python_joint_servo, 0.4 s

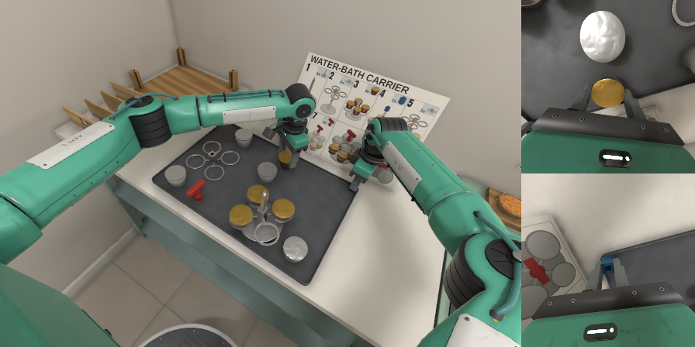R joints 94 16 -108 53 -77 78 -48, 774 -154 35, 0 0 -100, -99 13 0, 21. L joints 82 13 -81 59 80 -92 14, 739 68 46, 0 0 -100, 53 85 0, 58. Torso joints 620. Base. Camera 216 -126 628, 55 30 -77, 54 -84 6
right.servo_j([1.632, 0.286, -1.892, 0.928, -1.344, 1.361, -0.836])
right.gripper.move(0.021)
left.servo_j([1.432, 0.224, -1.417, 1.037, 1.389, -1.605, 0.242])
left.gripper.move(0.058)
torso.move(0.620)
base.move(0.000, 0.000, 0.000)

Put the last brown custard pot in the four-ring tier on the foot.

right.servo_j([1.632, 0.287, -1.892, 0.930, -1.344, 1.360, -0.835])
right.gripper.move(0.011)
left.servo_j([1.467, 0.220, -1.433, 1.051, 1.423, -1.621, 0.229])
left.gripper.move(0.053)
